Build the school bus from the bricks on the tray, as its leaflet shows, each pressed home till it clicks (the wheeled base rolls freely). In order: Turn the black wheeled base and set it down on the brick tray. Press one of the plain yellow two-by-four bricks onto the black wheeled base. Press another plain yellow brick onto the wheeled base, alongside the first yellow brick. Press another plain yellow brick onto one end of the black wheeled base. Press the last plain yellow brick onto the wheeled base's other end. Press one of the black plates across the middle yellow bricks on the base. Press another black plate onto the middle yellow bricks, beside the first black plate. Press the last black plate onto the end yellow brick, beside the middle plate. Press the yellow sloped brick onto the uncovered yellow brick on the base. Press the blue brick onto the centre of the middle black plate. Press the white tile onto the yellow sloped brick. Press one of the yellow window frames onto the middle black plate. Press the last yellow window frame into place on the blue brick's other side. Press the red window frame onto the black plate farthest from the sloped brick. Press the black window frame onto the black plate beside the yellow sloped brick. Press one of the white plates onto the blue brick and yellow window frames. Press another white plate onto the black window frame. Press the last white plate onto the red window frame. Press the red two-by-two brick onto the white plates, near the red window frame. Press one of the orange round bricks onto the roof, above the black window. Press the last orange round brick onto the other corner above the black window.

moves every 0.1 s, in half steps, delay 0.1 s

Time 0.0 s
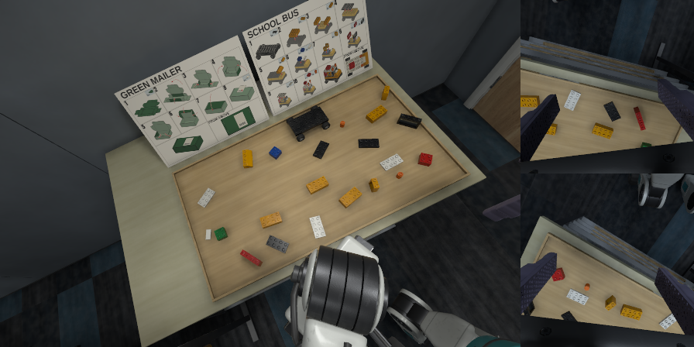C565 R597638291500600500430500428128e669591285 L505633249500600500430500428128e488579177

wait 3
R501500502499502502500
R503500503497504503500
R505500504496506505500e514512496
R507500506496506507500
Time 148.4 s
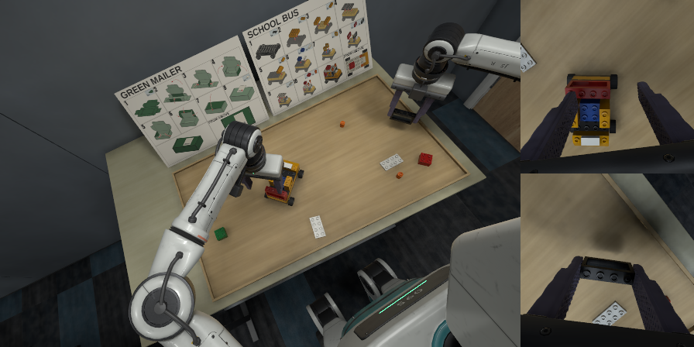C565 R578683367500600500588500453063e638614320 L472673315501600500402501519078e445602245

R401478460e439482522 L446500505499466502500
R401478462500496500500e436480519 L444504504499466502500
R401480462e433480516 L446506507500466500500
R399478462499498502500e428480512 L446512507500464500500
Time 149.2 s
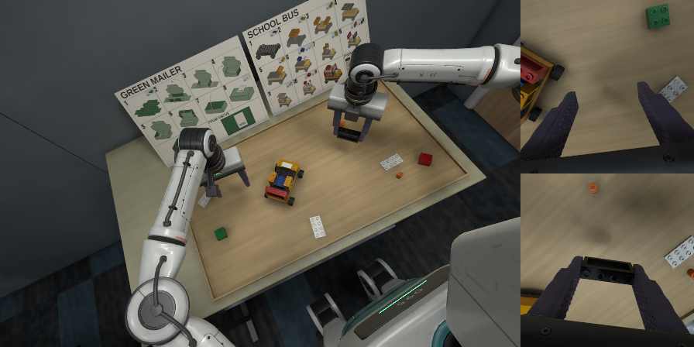C565 R534673350501600500590499457063e607605327 L447677318501600500406501466078e442605243

R401480460 L446522507499466502500
R401486460501498502500 L446522505500466500500
R401492462501496502500 L446522505500466500500
R403498463 L446522507500466500500
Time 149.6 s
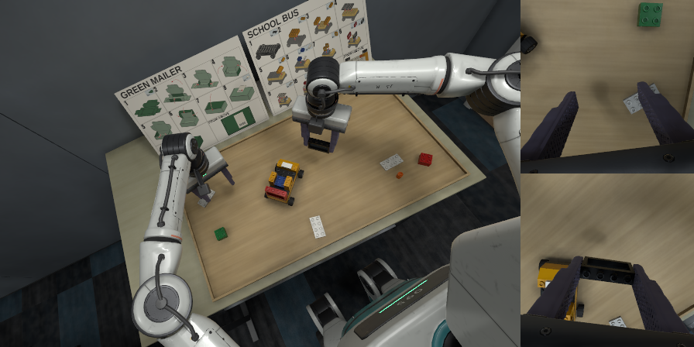C565 R511670341501600500591500460063e587603325 L435682319501600500418501442078e441609244

R408502465499498502500 L446520507499466502500
R423502471499498502500 L446520505501466502500e508516515
R440502476 L451520504502468501500e511518520
R459502484502498501500 L461514505500476500500
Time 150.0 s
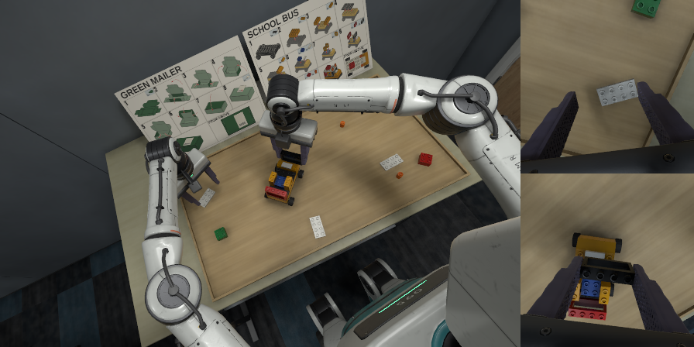C565 R493670334500600499592499461063e567605319 L423687320501600500436500423078e443614247

R475500493 L476510505499484502500
R490500497 L489506503
R498500499
L500500500500500500500
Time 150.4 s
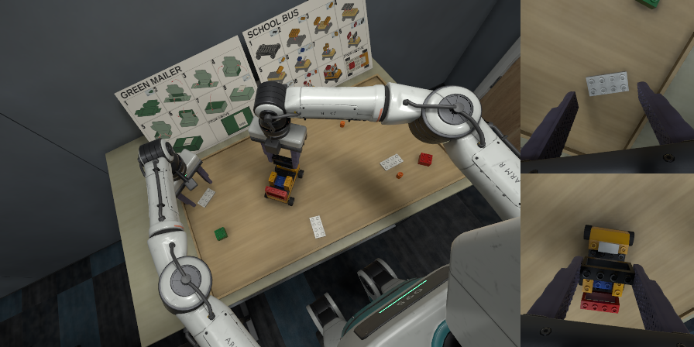C565 R488670332500600500593500462063e561606315 L419689321500600500445500417078e445618251

hold
hold
R499508498
R499520498
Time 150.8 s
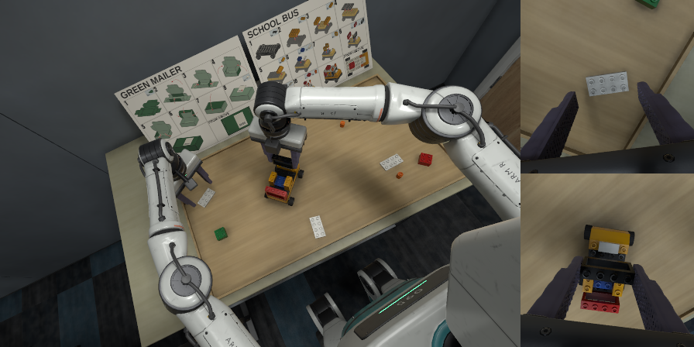C565 R488670332500600500593500462063e561606315 L419689321500600500445500417078e445618251

R499530498
R500534500
R500536500
R500534500
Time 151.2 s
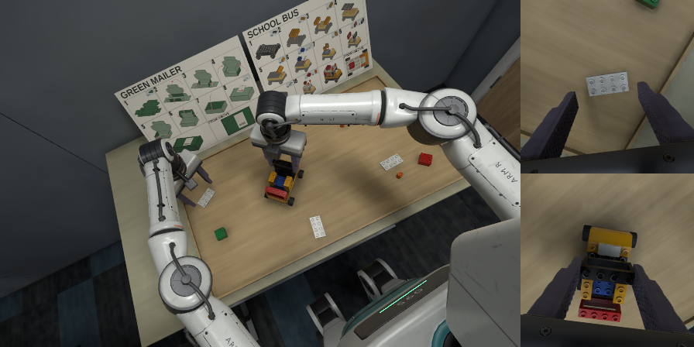C565 R488677332500600500593500462063e561608316 L419689321500600500445500417078e445618251

R502528501
R501518502
R499512502
R500512500
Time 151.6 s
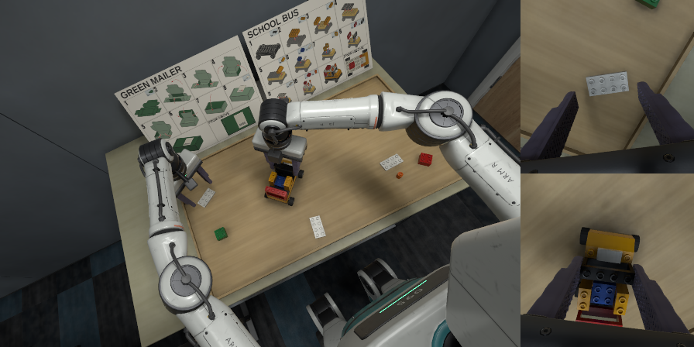C565 R488682332500600500593500462063e561611317 L419689321500600500445500417078e445618251

R500516500
R500522500
R500522500
hold
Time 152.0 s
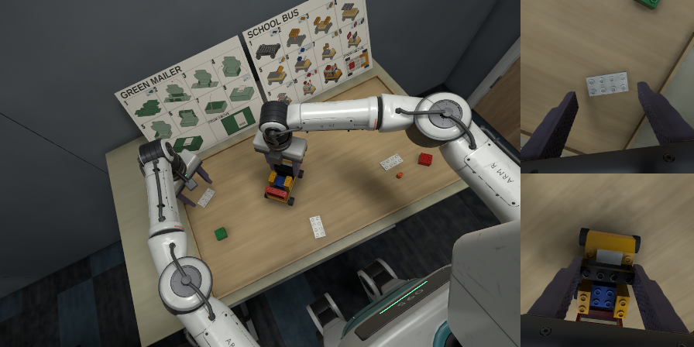C565 R488684332500600500592500462063e561612317 L419688321500600500445500417078e445618251

hold
hold
hold
hold
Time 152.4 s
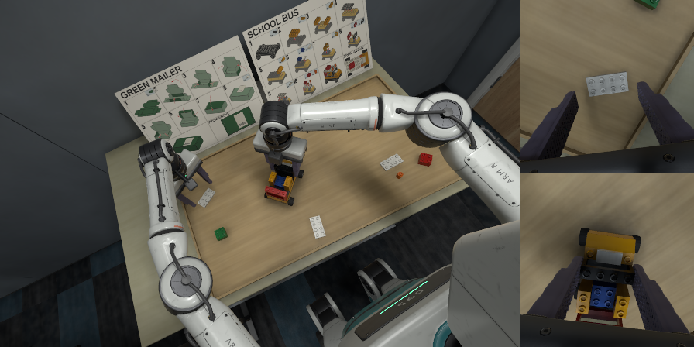C565 R488684332500600500592500462063e561612318 L419689320500600500445500417078e445618251

hold
hold
hold
L499520502
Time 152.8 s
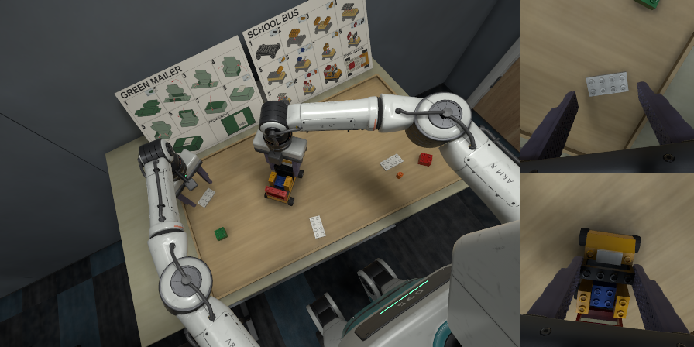C565 R488684332500600500592500462063e561612317 L419688320500600500445500417078e445618251

L499538502
L498550501
R502518501500500500510 L498552501500500500491
R500510500500500500505 L499542502
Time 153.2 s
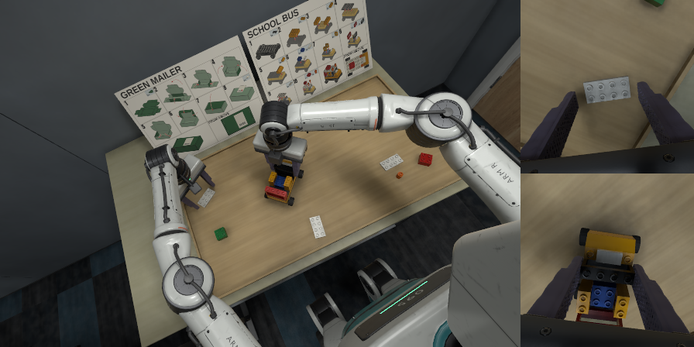C565 R488684332500600500592500462063e561612318 L419697320500600500445500417078e445621251

R500502500 L499526502
R500500500 L500510500
hold
L500500500
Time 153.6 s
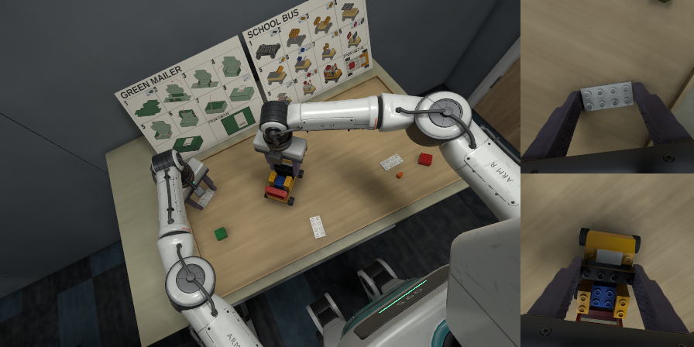C565 R488684332500600500592500462063e561612318 L419702321500600500445500417069e445624251

R500498500500500500510 L500500500500500500460
L500500500500500500460
R500500500 L500500500500500500490
L500500500500500500490
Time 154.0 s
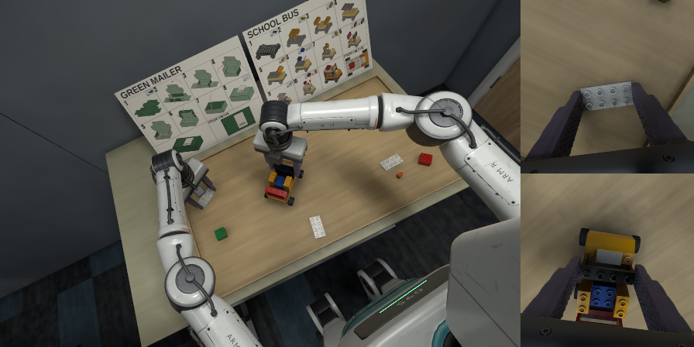C565 R488683332500600500592500462073e561612318 L418701320500600500445500417063e445624251

R500496500 L500498500500500500490
R500470500 L500480500
R506446500500498500505 L504458501
R535450502500490500500 L519442499500510500500
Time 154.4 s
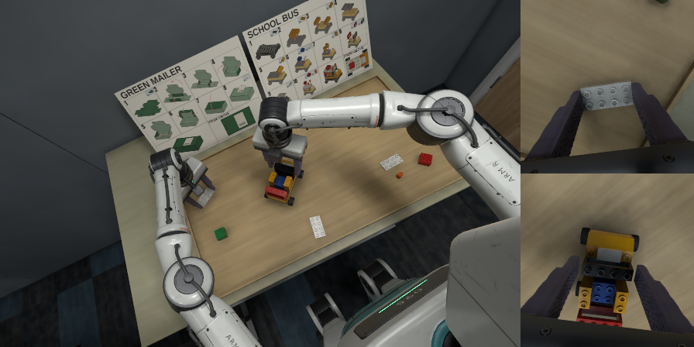C565 R488679332500600500593500462078e562611317 L419698321500600500445500417063e445623251

R569470508500482500500e569468529 L537438501500524500500e492450485
R591486510498474499500 L551448503500532500500
R602498507498470499500 L560462501500536500500
R604508508498470499500 L562470502500538500500
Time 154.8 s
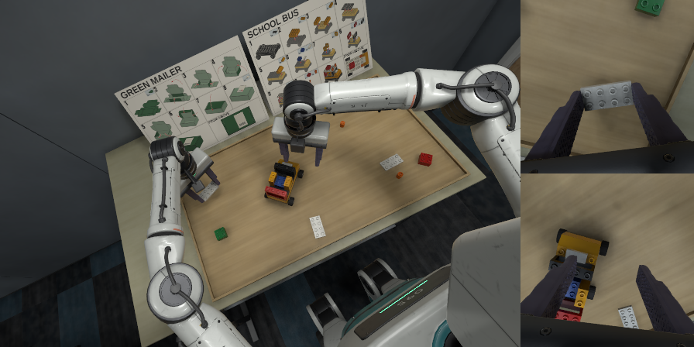C565 R504673334500600500597501477078e575604322 L428686321500600500430500429063e443614248

R605512510501470498500 L562472502499536498500
R605520510501470498500 L562472502499536498500
R604526508499470498500 L564474502500538500500
R603530510499470498500 L562472502500538500500e512474501
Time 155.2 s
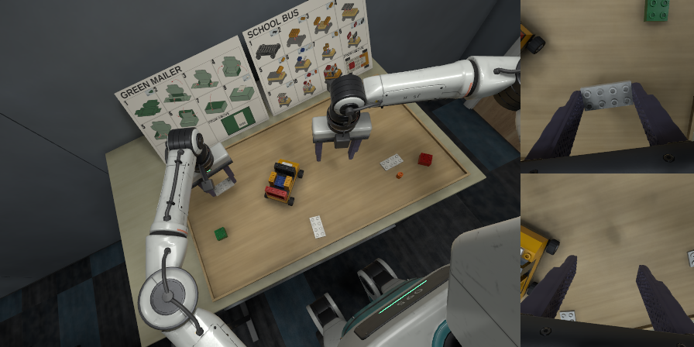C565 R527677336499600501600501500078e599605328 L441680321500600500412500452063e443609246

R602528509498470499500 L562472504500538500500
R602528509498470499500 L562476504500538500500
R602528509501470498500e596518478 L562480502499536498500
R602528509501472498500 L562484502499536498500
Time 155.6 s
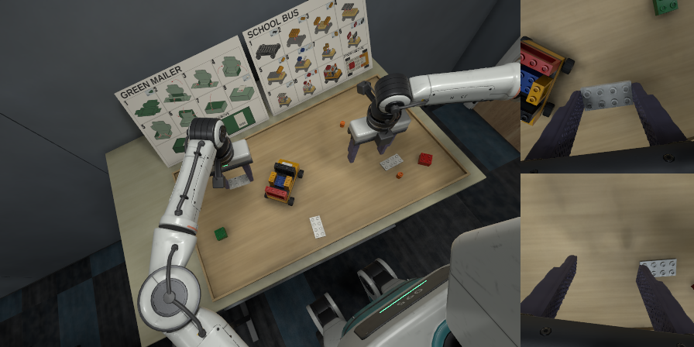C565 R550683338499600500597501524078e622610326 L455674322500600500402500479063e446604247

R595526509501474498500 L564490502500538500500
R574522505499478498500 L562496504500538500500
R547514503498486499500 L562498504501538498500
R524506503500494500500 L558498501501536498500e517492511
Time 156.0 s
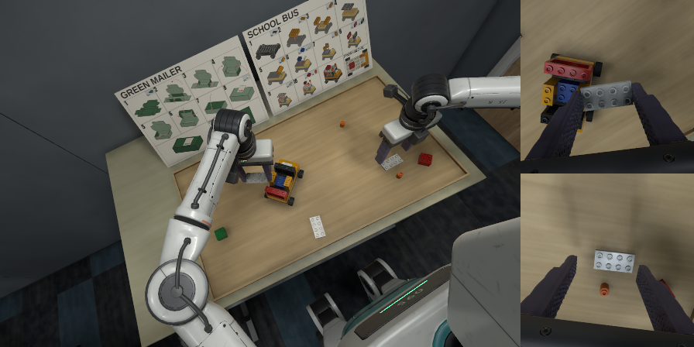C565 R568688339499600500591501541078e640615320 L469672323500600500400500509063e449603250

R508502500501498498500 L556498502500534500500
R500500500 L549498502500528500500
L539500501500522500500
L525500501500516500500
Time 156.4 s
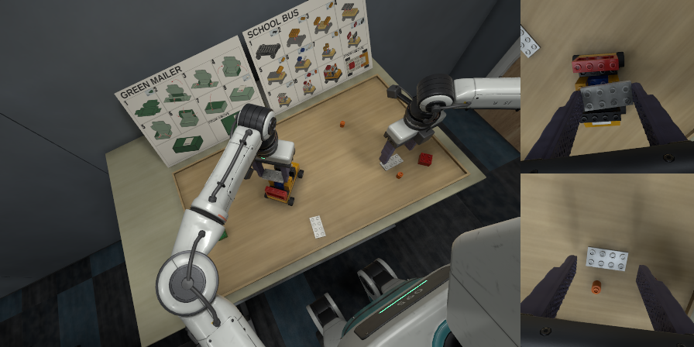C565 R570689339500600500590500543078e642616318 L481672323500600500405500532063e453602253

L515500500500510500500
hold
L502500501
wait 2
L500512500
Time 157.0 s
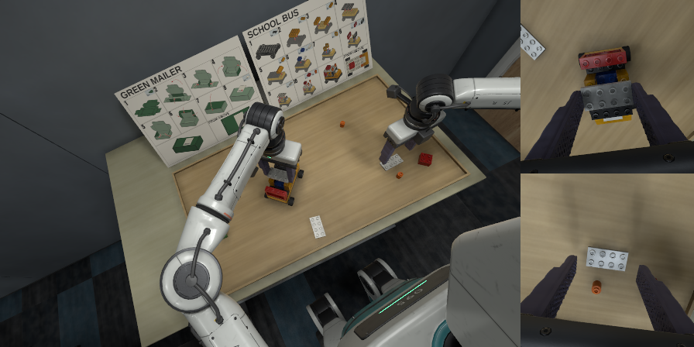C565 R570689339500600500590500543078e642616319 L484672323500600500408500538063e455602254

L498522499
L498522499498498499500
L500514500
L500510500500500500500
